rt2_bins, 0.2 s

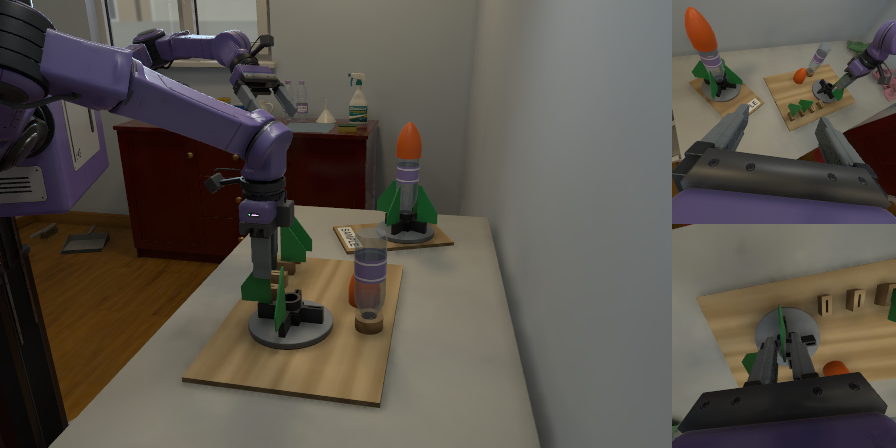R 463 -328 117, -2 1 -100, 36 93 0, 22. L 516 81 310, 41 -68 -61, -81 -58 10, 94. Base. Camera 437 -1103 486, 17 92 -36, 98 -18 0

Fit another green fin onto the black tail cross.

0 128 128 143 128 128 128 195 128 128 128 128 128 128 0 128 128 128
